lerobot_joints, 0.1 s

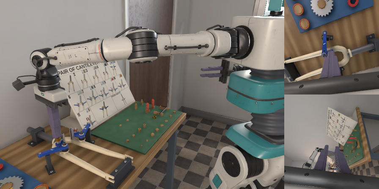R joints 32 45 -60 111 140 -27 -2, 390 51 197, 11 99 0, 0 0 -100, 22. L joints 75 102 -93 45 103 -81 62, 141 808 112, -4 -1 -100, 87 49 -4, 0. Torso joints 384. Base. Camera -550 754 513, 87 -32 -37, -34 -94 1
{"right_j1.pos": 31.6, "right_j2.pos": 44.5, "right_j3.pos": -59.9, "right_j4.pos": 111.4, "right_j5.pos": 140.4, "right_j6.pos": -27.4, "right_j7.pos": -2.0, "right_grip.pos": 17, "left_j1.pos": 75.3, "left_j2.pos": 101.6, "left_j3.pos": -92.9, "left_j4.pos": 45.2, "left_j5.pos": 102.8, "left_j6.pos": -81.3, "left_j7.pos": 61.6, "left_grip.pos": 0, "t1.pos": 384.4, "forward.pos": 0.0, "left.pos": 0.0, "turn_left.pos": 0.0}

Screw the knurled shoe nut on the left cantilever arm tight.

{"right_j1.pos": 31.7, "right_j2.pos": 44.5, "right_j3.pos": -60.0, "right_j4.pos": 111.4, "right_j5.pos": 140.4, "right_j6.pos": -27.3, "right_j7.pos": -1.9, "right_grip.pos": 17, "left_j1.pos": 75.2, "left_j2.pos": 101.8, "left_j3.pos": -94.2, "left_j4.pos": 45.9, "left_j5.pos": 103.6, "left_j6.pos": -79.9, "left_j7.pos": 57.6, "left_grip.pos": 0, "t1.pos": 384.4, "forward.pos": 0.0, "left.pos": 0.0, "turn_left.pos": 0.0}
